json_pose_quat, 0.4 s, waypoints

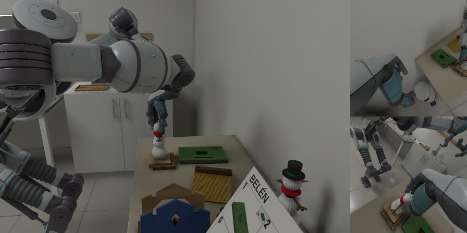R 607 -282 158, 0 -1 -100, -37 93 -1, 33, tips 22 31 153, 34 84 154, 9 84 155. L 587 23 323, 0 1 -100, -99 12 0, 41, tips 22 -16 147, 22 -101 148, 8 -54 93. Base. Camera 549 -1213 522, 12 94 -33, 99 -13 -1
{"right": {"position": [0.607, -0.282, 0.158], "rotation": [0.001, 0.190, -0.982, 0.004], "gripper": 0.033, "thumb": [0.022, 0.031, 0.153], "index": [0.034, 0.084, 0.154], "middle": [0.009, 0.084, 0.155]}, "left": {"position": [0.587, 0.023, 0.323], "rotation": [0.003, -0.664, 0.748, 0.001], "gripper": 0.041, "thumb": [0.022, -0.016, 0.147], "index": [0.022, -0.101, 0.148], "middle": [0.008, -0.054, 0.093]}, "base": [0.000, 0.000, 0.000]}

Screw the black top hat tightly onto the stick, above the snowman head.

{"right": {"position": [0.611, -0.287, 0.187], "rotation": [0.006, 0.140, -0.990, 0.006], "gripper": 0.049, "thumb": [0.021, 0.022, 0.153], "index": [0.034, 0.093, 0.154], "middle": [0.009, 0.094, 0.155]}, "left": {"thumb": [0.022, -0.015, 0.147], "middle": [0.009, -0.054, 0.093]}}
